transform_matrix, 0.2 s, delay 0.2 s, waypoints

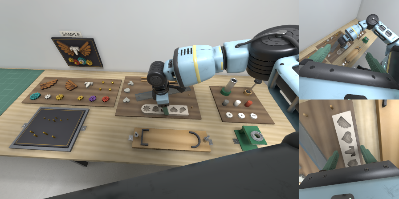R 501 -165 51, -6 -25 -97, -97 24 -1, 67. L 401 59 529, 27 -72 -64, -94 -35 0, 110. Base. Head -11 51. Camera 176 -15 535, 62 -12 -78, -20 -98 0
right matrix: -0.233 -0.971 -0.056 0.501 -0.938 0.240 -0.250 -0.165 0.256 -0.006 -0.967 0.051; gripper: 0.067
left matrix: 0.223 -0.937 0.269 0.401 -0.596 -0.350 -0.723 0.059 0.772 0.001 -0.636 0.529; gripper: 0.110
base: 0.000 0.000 0.000
head: -0.200 0.890

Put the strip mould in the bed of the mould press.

right matrix: -0.233 -0.971 -0.056 0.502 -0.937 0.239 -0.256 -0.164 0.262 -0.007 -0.965 0.045
left matrix: 0.224 -0.936 0.270 0.401 -0.596 -0.351 -0.722 0.059 0.771 0.001 -0.637 0.529
